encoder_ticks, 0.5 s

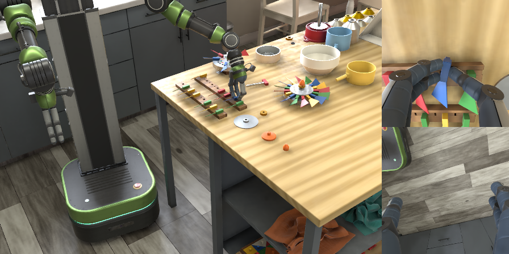R joints -4 55 20 3 -115 5, 660 -171 1046, 0 0 -100, 100 0 0, 126, tips 0 -75 146, 12 74 147, -12 74 147. L joints 53 19 47 40 -46 108, 422 587 835, -4 0 -100, 100 8 -4, 8, tips 0 12 145, 12 -11 147, -12 -14 146. Torso joints 837. Base. Camera 1911 -129 1810, -78 26 -56, 35 93 -6
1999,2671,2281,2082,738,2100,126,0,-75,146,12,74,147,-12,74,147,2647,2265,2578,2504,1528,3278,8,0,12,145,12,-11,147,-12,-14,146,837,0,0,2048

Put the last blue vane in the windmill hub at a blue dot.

1999,2670,2283,2082,737,2100,126,0,-75,146,12,74,147,-12,74,147,2655,2212,2761,2451,1403,3345,0,0,4,142,12,-3,144,-12,-7,144,837,0,0,2048
